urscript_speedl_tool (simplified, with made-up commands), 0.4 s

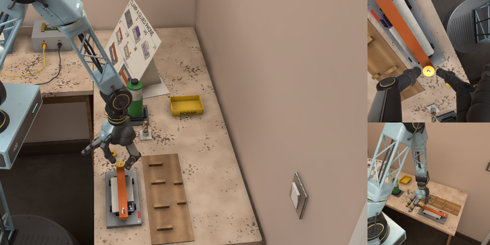R -175 1185 1215, 0 100 -3, -90 2 44, 36, tips 0 -31 176, 30 125 157, 0 29 178, -30 125 157. Camera 2114, 2 64 77, 100 -4 0

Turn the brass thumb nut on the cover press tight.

speedl(in_tool([0.001, 0.001, 0.008, 0.00, -0.01, -1.51]), a=5)
rq_move(236)
set_thumb([0.000, 0.029, 0.000])
set_index([0.000, 0.000, 0.000])
set_middle([0.000, -0.029, 0.000])
set_ring([0.000, 0.000, 0.000])
